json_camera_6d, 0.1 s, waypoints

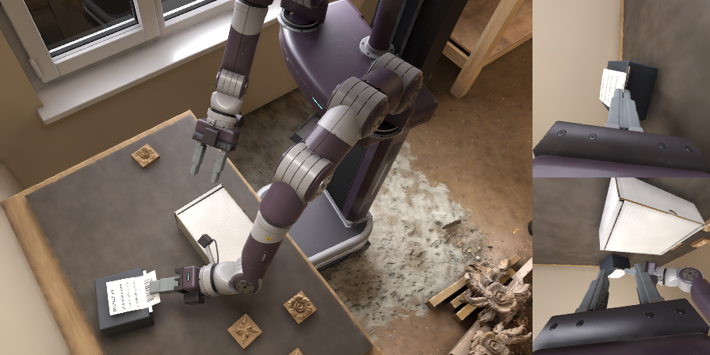R -145 -10 1079, -30 92 26, 92 35 -17, 43. L -248 249 1021, -94 19 29, 34 39 85, 0. Base. Camera 1115, 4 -52 -85
{"right": {"position": [-0.145, -0.010, 1.079], "rotation": [0.251, -0.187, 0.950, 0.919, 0.355, -0.173], "gripper": 0.043}, "left": {"position": [-0.248, 0.249, 1.021], "rotation": [-0.051, -0.901, 0.430, 0.345, 0.388, 0.854], "gripper": 0.000}, "base": [0.000, 0.000, 0.000]}

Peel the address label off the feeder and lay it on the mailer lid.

{"right": {"position": [-0.145, -0.008, 1.079], "rotation": [0.240, -0.188, 0.952, 0.925, 0.343, -0.166], "gripper": 0.043}, "left": {"position": [-0.248, 0.247, 1.019], "rotation": [-0.049, -0.904, 0.425, 0.363, 0.380, 0.851], "gripper": 0.000}, "base": [0.000, 0.000, 0.000]}
